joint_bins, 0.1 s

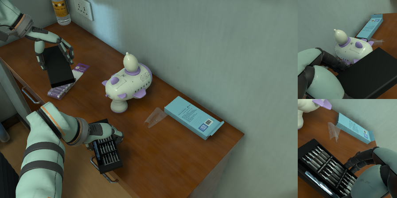R joints 66 58 -70 120 58 -87 115, 497 -140 74, 1 11 -99, 100 -7 0, 55, tips 13 7 104, 20 75 105, 6 75 105. L joints 60 55 -43 134 80 -105 114, 451 98 192, -1 -26 -97, -100 6 0, 61, tips 14 -5 105, 17 -80 107, 3 -77 105. Torso joints 202. Base. Camera 447 -552 678, 28 62 -73, 91 -42 -1

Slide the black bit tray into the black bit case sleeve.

128 128 128 127 128 130 127 128 128 128 128 128 128 128 128 128 128 129 127 127 127 128 127 128 146 128 128 128 128 128 128 128 128 128 128 131 120 130
